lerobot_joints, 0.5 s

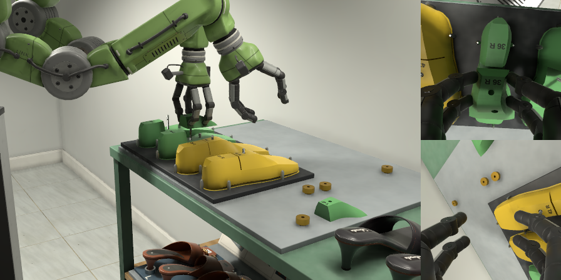R joints -10 -18 72 67 146 108 -26, 592 -107 201, 52 10 -85, -85 1 -52, 61, tips 18 -38 146, 18 38 146, -18 38 147, -18 -38 146. L joints -14 -25 69 71 112 159 68, 428 106 115, -4 -2 -100, -55 83 0, 32, tips 18 25 145, 18 -23 145, -18 -30 146, -18 28 146. Torso joints 792. Base. Camera 437 -1255 474, 3 96 -29, 100 -3 0
{"right_j1.pos": -9.9, "right_j2.pos": -18.4, "right_j3.pos": 72.5, "right_j4.pos": 66.9, "right_j5.pos": 145.9, "right_j6.pos": 107.7, "right_j7.pos": -25.6, "right_grip.pos": 48, "right_thumb_x.pos": 18.3, "right_thumb_y.pos": -38.3, "right_thumb_z.pos": 146.5, "right_index_x.pos": 18.4, "right_index_y.pos": 38.3, "right_index_z.pos": 146.5, "right_middle_x.pos": -18.4, "right_middle_y.pos": 38.2, "right_middle_z.pos": 146.6, "right_ring_x.pos": -18.4, "right_ring_y.pos": -37.7, "right_ring_z.pos": 146.1, "left_j1.pos": -13.5, "left_j2.pos": -24.6, "left_j3.pos": 69.0, "left_j4.pos": 70.8, "left_j5.pos": 112.4, "left_j6.pos": 159.0, "left_j7.pos": 68.4, "left_grip.pos": 26, "left_thumb_x.pos": 18.5, "left_thumb_y.pos": 25.5, "left_thumb_z.pos": 145.5, "left_index_x.pos": 18.4, "left_index_y.pos": -22.8, "left_index_z.pos": 144.9, "left_middle_x.pos": -18.4, "left_middle_y.pos": -30.4, "left_middle_z.pos": 146.3, "left_ring_x.pos": -18.4, "left_ring_y.pos": 28.2, "left_ring_z.pos": 146.3, "t1.pos": 791.7, "forward.pos": 0.0, "left.pos": 0.0, "turn_left.pos": 0.0}

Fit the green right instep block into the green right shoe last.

{"right_j1.pos": -9.9, "right_j2.pos": -18.3, "right_j3.pos": 72.7, "right_j4.pos": 66.8, "right_j5.pos": 145.8, "right_j6.pos": 108.0, "right_j7.pos": -25.7, "right_grip.pos": 48, "right_thumb_x.pos": 18.3, "right_thumb_y.pos": -38.5, "right_thumb_z.pos": 146.2, "right_index_x.pos": 18.4, "right_index_y.pos": 38.6, "right_index_z.pos": 146.5, "right_middle_x.pos": -18.4, "right_middle_y.pos": 38.0, "right_middle_z.pos": 146.7, "right_ring_x.pos": -18.4, "right_ring_y.pos": -38.1, "right_ring_z.pos": 146.2, "left_j1.pos": -13.6, "left_j2.pos": -24.8, "left_j3.pos": 68.0, "left_j4.pos": 70.3, "left_j5.pos": 116.9, "left_j6.pos": 153.7, "left_j7.pos": 72.5, "left_grip.pos": 14, "left_thumb_x.pos": 18.9, "left_thumb_y.pos": -6.5, "left_thumb_z.pos": 130.4, "left_index_x.pos": 18.4, "left_index_y.pos": 18.3, "left_index_z.pos": 122.9, "left_middle_x.pos": -18.4, "left_middle_y.pos": 21.2, "left_middle_z.pos": 117.7, "left_ring_x.pos": -18.4, "left_ring_y.pos": -20.4, "left_ring_z.pos": 118.5, "t1.pos": 790.7, "forward.pos": 0.0, "left.pos": 0.1, "turn_left.pos": 0.0}
